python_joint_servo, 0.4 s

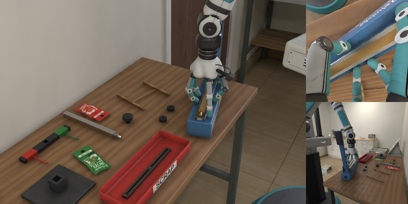R joints -45 35 122 1 23 11, 362 306 74, 0 0 -100, 83 55 0, 47, tips 0 -33 146, 97 -32 141, 19 24 146, -18 25 146, -97 -32 141. Torso joints 730. Base. Camera -346 1079 731, 66 -52 -54, -63 -78 -3
arm.servo_j([-0.789, 0.611, 2.132, 0.011, 0.396, 0.194])
arm.gripper.move(0.047)
arm.move_thumb(0.000, -0.033, 0.146)
arm.move_index(0.097, -0.032, 0.141)
arm.move_middle(0.019, 0.024, 0.146)
arm.move_ring(-0.018, 0.025, 0.146)
arm.move_little(-0.097, -0.032, 0.141)
torso.move(0.730)
base.move(0.000, 0.000, 0.000)

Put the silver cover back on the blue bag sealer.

arm.servo_j([-0.790, 0.589, 2.137, 0.011, 0.411, 0.196])
arm.gripper.move(0.048)
arm.move_thumb(0.000, -0.031, 0.145)
arm.move_index(0.111, -0.036, 0.130)
arm.move_middle(0.017, 0.024, 0.145)
arm.move_ring(-0.018, 0.026, 0.145)
arm.move_little(-0.112, -0.037, 0.129)
